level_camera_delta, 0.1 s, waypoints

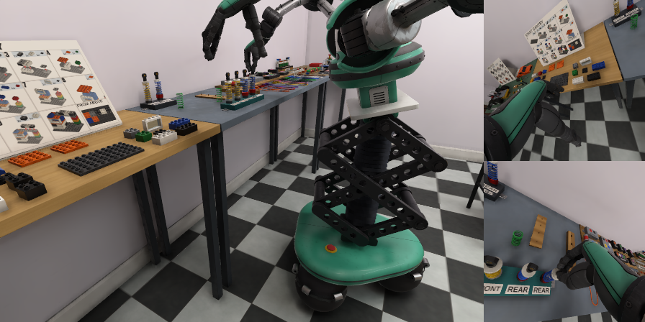R 42 107 1234, -1 100 0, -62 -1 79, 3, tips 15 37 124, 24 55 126, 6 55 126, -10 40 58, -21 40 53. L -12 21 633, 1 100 0, 100 -1 -10, 96, tips 15 12 123, 21 -106 124, 4 -106 125, -13 -107 122, -28 -104 102. Base. Camera 1042, -1 41 91, 100 3 0

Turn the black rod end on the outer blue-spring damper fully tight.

R500500500500555499502t500499500i500502500m500501500r500500500l500500501 L500500500501500499500 B500500500
